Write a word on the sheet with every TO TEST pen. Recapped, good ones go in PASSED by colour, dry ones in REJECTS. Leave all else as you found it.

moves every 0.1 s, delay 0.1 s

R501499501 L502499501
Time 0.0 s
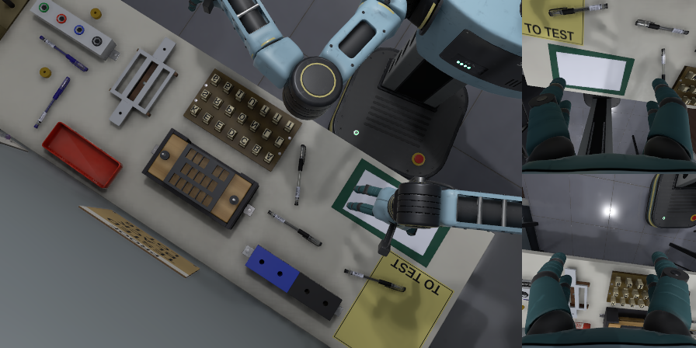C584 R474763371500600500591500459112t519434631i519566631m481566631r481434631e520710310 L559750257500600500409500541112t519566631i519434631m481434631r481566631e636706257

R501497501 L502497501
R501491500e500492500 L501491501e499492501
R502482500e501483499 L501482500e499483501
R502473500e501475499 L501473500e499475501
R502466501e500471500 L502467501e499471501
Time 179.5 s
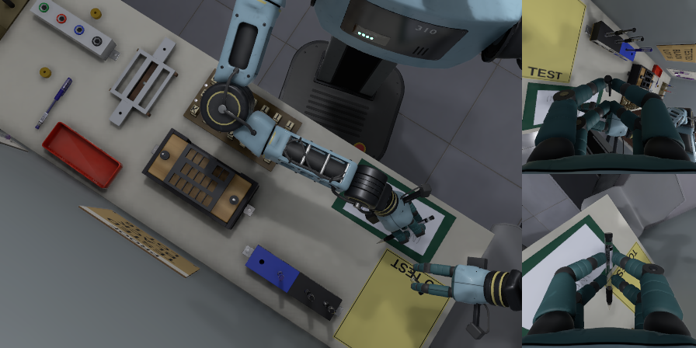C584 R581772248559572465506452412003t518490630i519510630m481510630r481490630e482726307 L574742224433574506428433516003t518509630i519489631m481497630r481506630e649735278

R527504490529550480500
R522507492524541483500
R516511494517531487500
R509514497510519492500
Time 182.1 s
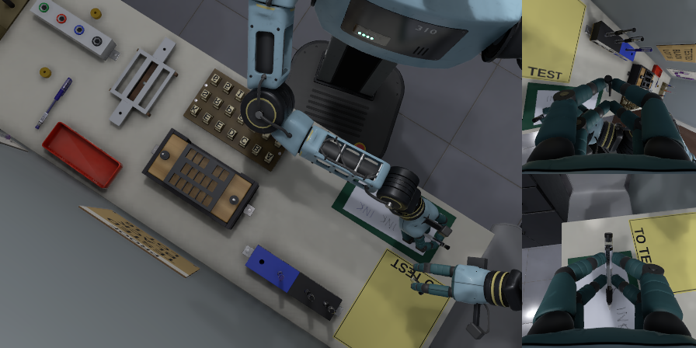C584 R592781243551573456435500424003t518490630i519510630m481510630r481490630e500738310 L574742224433574506428433516003t518509630i519489631m481497630r481506630e649735278

R500503502
R499503502
R499499501 Li499536474
hold
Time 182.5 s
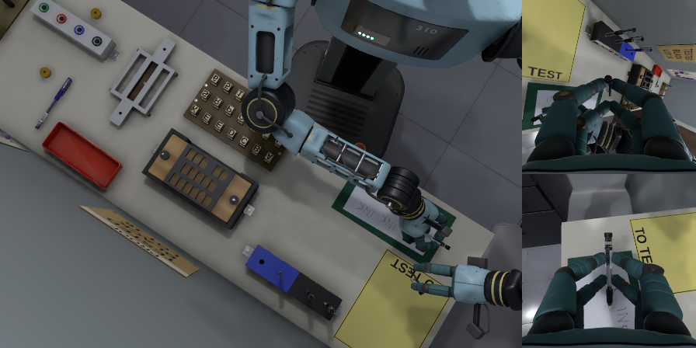C584 R592782243551573456435499424003t518490630i519510630m481510630r481491630e500739310 L574742224433574506428433516003t518509630i519489631m481497630r481506630e649735278

hold
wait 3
R499500502500500499500
hold
R501500504500499499500
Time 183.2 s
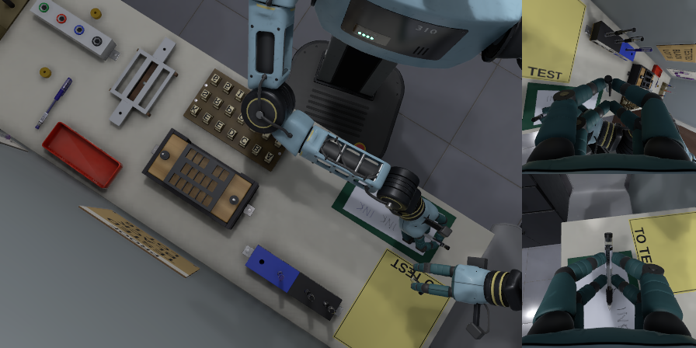C584 R592781243551574456435500424003t518490630i519510630m481510630r481491630e500739310 L574742224433574506428433516003t518509630i519489631m481497630r481506630e649735278

R502500507
R504500509i501466476m501467476r501532478
R504500510
R505500511
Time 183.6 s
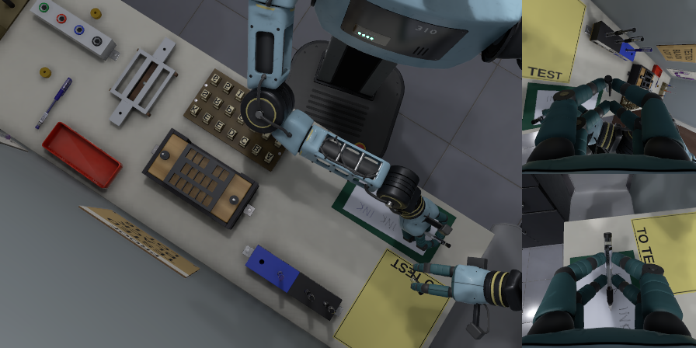C584 R593781244552573456436500423003t518490630i519509630m481510630r481491630e500739311 L574742224433574506428433516003t518509630i519489631m481497630r481506630e649735278

R505499510
R504497508
R501496505
R497496504
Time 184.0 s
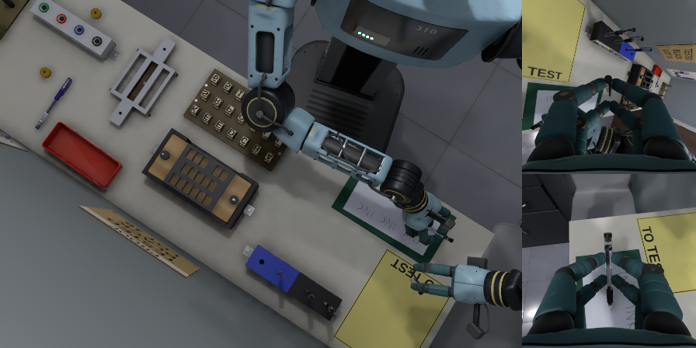C584 R594781247552573456436500423003t518490630i519509630m481510630r481491630e500740311 L574742224433574506428433516003t518509630i519489631m481497630r481506630e649735278

R492497503
R492500503
R495503502
R497503499
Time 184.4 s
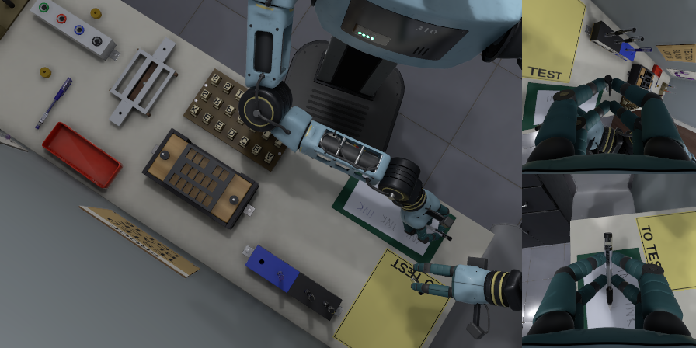C584 R593781248552573456436500424003t518490630i519509630m481510630r481491630e498740312 L574742224433574506428433516003t518509630i519489631m481497630r481506630e649735278

R496502495
R494501493
R493500491
R493500491
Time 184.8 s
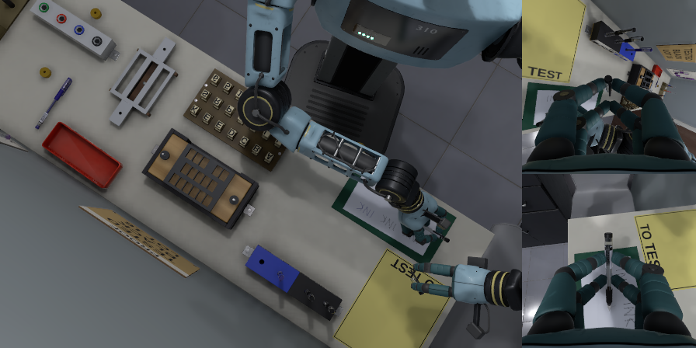C584 R592781246552573456436500424003t518490630i519509630m481509630r481490630e498740312 L574742224433574506428433516003t518509630i519489631m481497630r481506630e649735278

R494500492
R496499498
R498499504
R499500509 Lt500480490i499536473
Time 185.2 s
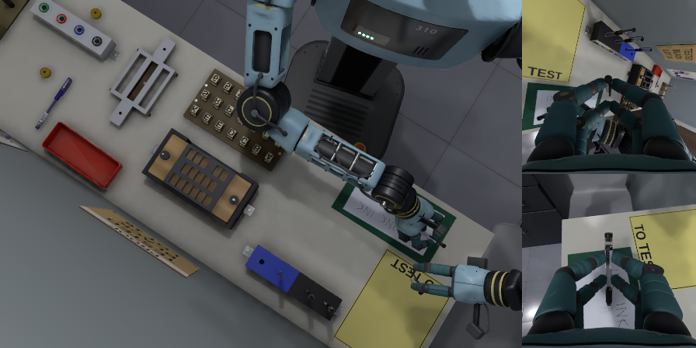C584 R590781244552573456435501424003t518490630i519509630m481509630r481490630e498740311 L574742224433574506428433516003t518509630i519489631m481497630r481506630e649735278

R500500511
R500500512e496501502
R501500512e496501502 Lt500479489i499535474
R501500512e496502502
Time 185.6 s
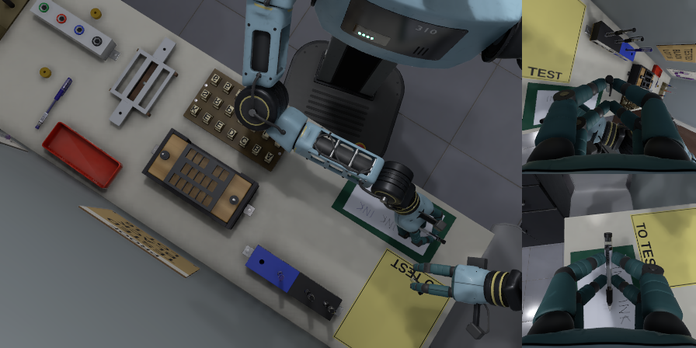C584 R590781247552573456436500424003t518490630i519509630m481510630r481490630e497741312 L574742224433574506428433516003t518510631i519490630m481497630r481506630e649735278

R500500511e497503502 Li499534475
R498500505e497501501
R496500499
R494500494
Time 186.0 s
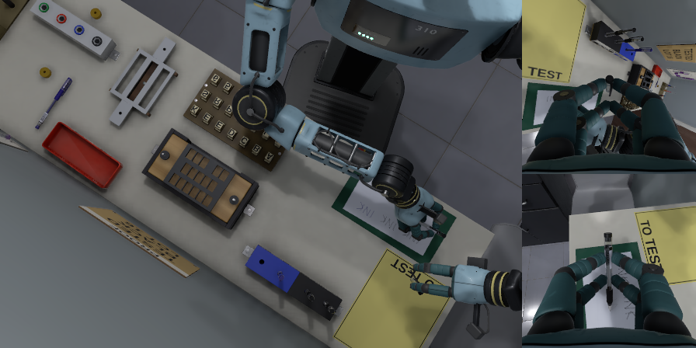C584 R590781249552573456436500423003t518490630i519509630m481510630r481490630e495741312 L574742224433574506428433516003t518510631i519490630m481497630r481506630e649735278

R493500492
R493500490i501466476m501467477r501533478
R494499490
R495497493499500499500
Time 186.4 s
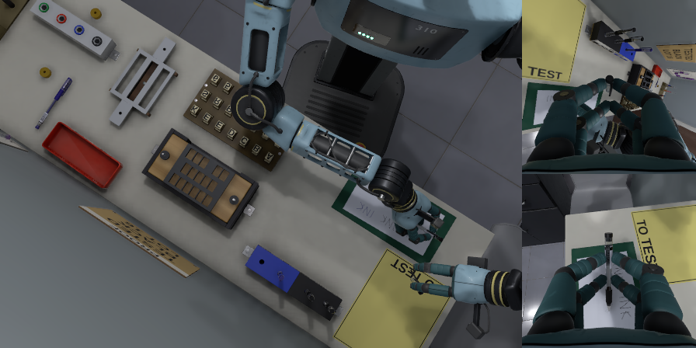C584 R588782247552573456435501424003t518490630i519509630m481509629r481490630e495740312 L574742224433574506428433516003t518510631i519490630m481497630r481506630e649735278

R497495497
R496495503
R495496507
R495500507
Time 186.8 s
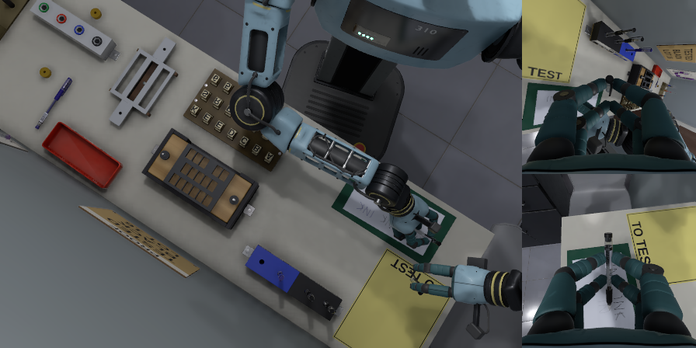C584 R587781245553573456435501424003t518490630i519509630m481509630r481490630e494740312 L574742224433574506428433516003t518510631i519490630m481497630r481506630e649735278

R497503505 Lt500478488i499534476
R500504506 Li499534476
R503502508 Li499534476
R504501510 Li499534476
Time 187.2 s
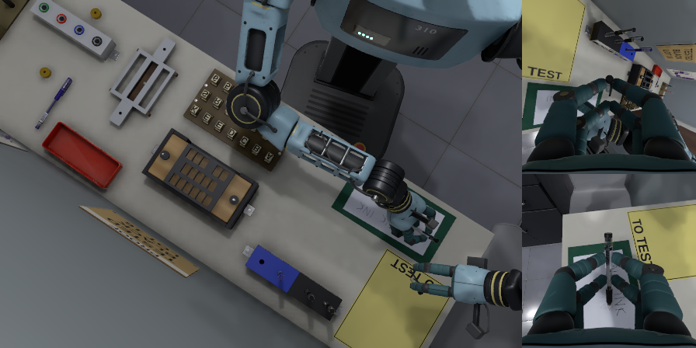C584 R586781247553573456435500424003t518490630i519509630m481509630r481490630e493741313 L574742224433574506428433516003t518510631i519490630m481497630r481506630e649735278

R505500511 Li499534476
R505500510 Li499534476
R505499510i501467476m501467477r501532478 Li499534476
R504497507i501467476m501467477r501532478 Li499534476
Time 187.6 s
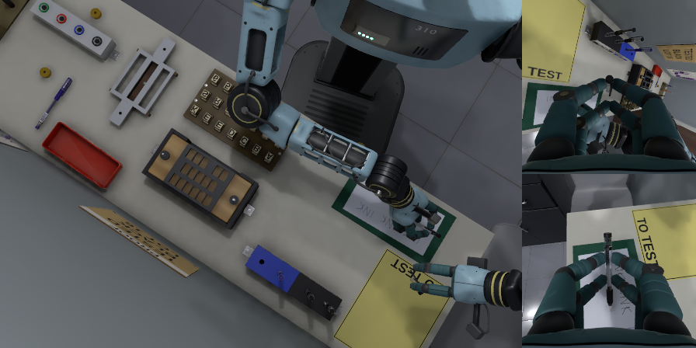C584 R588781250552573456436500423003t518490630i519509630m481510630r481491630e493742314 L574742224433574506428433516003t518510631i519490630m481497630r481506630e649735278

R501495504i501467476m501467477r501532478 Li499534476
R495496499e496495497 Li499534476
R490497495 Li499534476
R486498493 Li499534476
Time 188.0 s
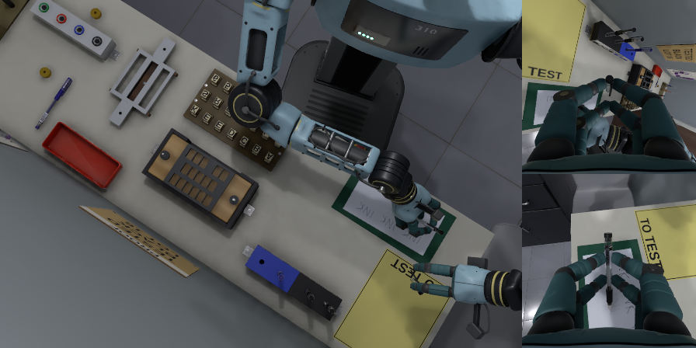C584 R588781251553573456435500424003t518490630i519509630m481510630r481490630e493742314 L574742224433574506428433516003t518510631i519490630m481497630r481506630e649735278

R486499493 Li499534476
R489502495 Li499534476
R494504497 Li499534476
R502503500 Li499534476
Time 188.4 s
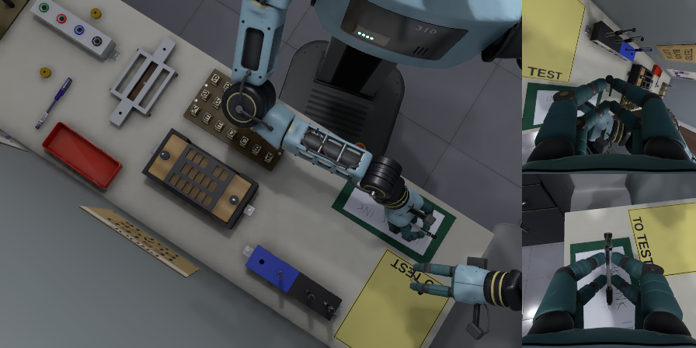C584 R584781249553573456435501424003t518490630i519509630m481510630r481490630e490741314 L574742224433574506428433516003t518510631i519490630m481497630r481506630e649735278

R507502501i501466476m501467477r501532478 Li499534476
R511500502t500520490i501466476m501467477r501532479 Li499534476
R512500502 Li499534476
R508500504 Li498534476
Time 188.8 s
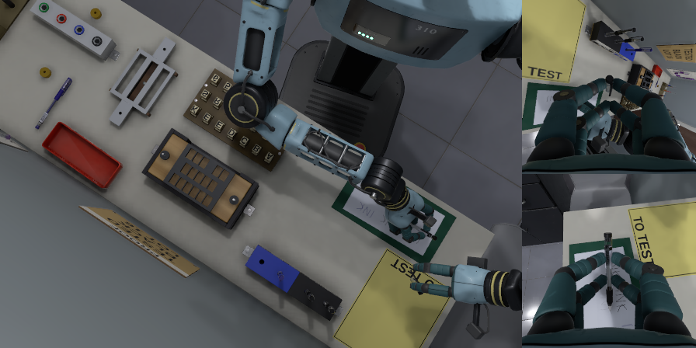C584 R586781248553573456436500424003t518490630i519509630m481510630r481491630e492741313 L574742224433574506428433516003t518510631i519490630m481497630r481506630e649735278

R502500507 Li498534476
R498500509 Li498534476
R496500510t500521489i501467476m501467477r501532479 Li498534476
R495500511 Li498534476
